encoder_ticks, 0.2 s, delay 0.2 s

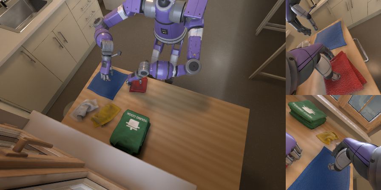R joints 62 59 -39 120 43 -78 45, 503 -243 943, 0 0 -100, 100 3 0, 31, tips 15 24 125, 21 70 126, 4 70 126, -13 69 122. L joints 85 20 -78 97 63 -62 -1, 443 -83 859, -3 9 -100, -27 96 9, 60, tips 15 -9 124, 21 -85 126, 4 -85 125, -12 -85 122. Torso joints 441. Base. Camera 921 266 1816, -37 -24 -90, -39 92 -8
2758,2715,1599,3414,2542,1164,2565,31,15,24,125,21,70,126,4,70,126,-13,69,122,3011,2277,1155,3153,2764,1344,2032,60,15,-9,124,21,-85,126,4,-85,125,-12,-85,122,441,0,0,2048

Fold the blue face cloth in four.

2758,2715,1599,3414,2542,1163,2565,31,16,24,125,21,70,126,4,70,126,-13,70,122,2997,2301,1176,3184,2759,1384,2027,60,15,-9,125,21,-85,125,4,-85,125,-13,-84,121,441,0,0,2048
